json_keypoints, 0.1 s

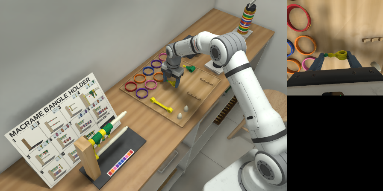R 696 -86 53, 0 0 -100, -95 -30 0, 66. Base. Camera 15 547 1015, 54 -36 -76, -56 -83 0
{"arm": {"points": [696.1, -85.7, 173.3, 736.8, -73.1, 53.1, 654.7, -99.0, 53.5]}, "base": [0.0, 0.0, 0.000]}

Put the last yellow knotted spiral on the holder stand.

{"arm": {"points": [695.5, -83.9, 174.3, 731.6, -73.3, 54.2, 659.0, -96.9, 54.5]}}
